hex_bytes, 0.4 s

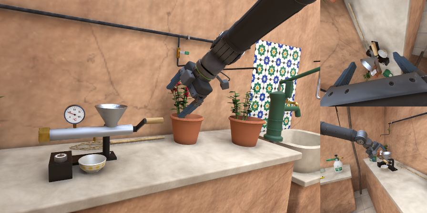R 56 60 626, -52 69 50, 31 70 -64, 110. Camera 1146, 1 13 99, 100 -5 0

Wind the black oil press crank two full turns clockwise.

8017FC7CE800800800000
